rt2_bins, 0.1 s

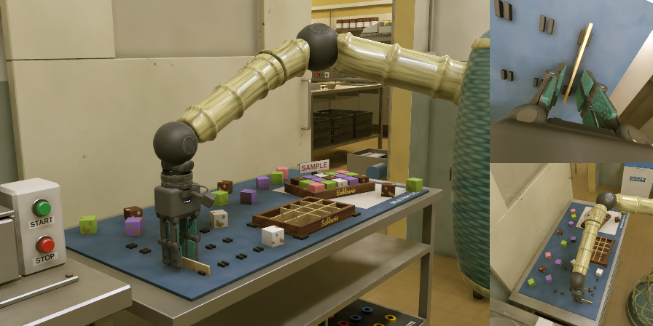R 659 321 32, 1 0 -100, 16 99 0, 30. Camera -27 1115 427, 54 -82 -19, -84 -55 -2

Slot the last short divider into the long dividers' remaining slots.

0 128 128 128 128 128 128 255
